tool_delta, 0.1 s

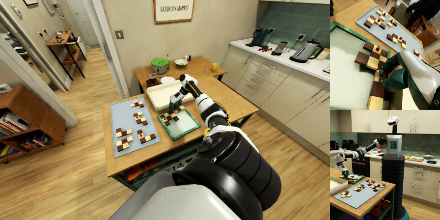R 75 607 574, -1 100 -5, -94 -2 -33, 5, tips 15 36 124, 24 56 125, 7 56 125, -10 43 56, -22 41 51. Base. Head -44 47. Camera 668, 0 73 68, 100 0 0

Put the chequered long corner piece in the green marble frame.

R499500504500500499495t500507498i499496499m500497499r500499501l501500501 B500500500
